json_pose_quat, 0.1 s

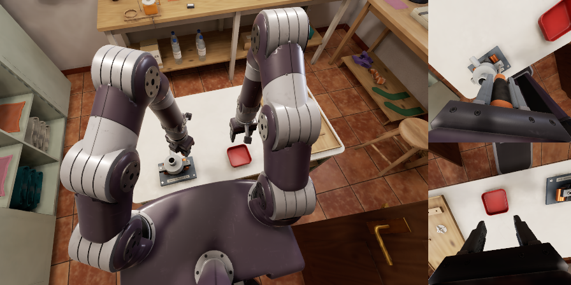R 364 -217 226, -1 0 -100, 0 100 0, 60. L 357 29 222, 1 0 -100, -70 -72 -1, 30. Base. Head -13 63. Camera 3 -16 950, 44 -11 -89, -23 -97 0
{"right": {"position": [0.364, -0.217, 0.226], "rotation": [0.003, 0.002, -1.000, -0.002], "gripper": 0.060}, "left": {"position": [0.357, 0.029, 0.222], "rotation": [0.003, -0.927, 0.376, -0.003], "gripper": 0.030}, "base": [0.000, 0.000, 0.000], "head": [-0.235, 1.098]}

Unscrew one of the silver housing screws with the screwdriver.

{"right": {"position": [0.364, -0.217, 0.225]}, "left": {"position": [0.356, 0.030, 0.218], "rotation": [0.002, -0.927, 0.375, -0.002], "gripper": 0.000}}
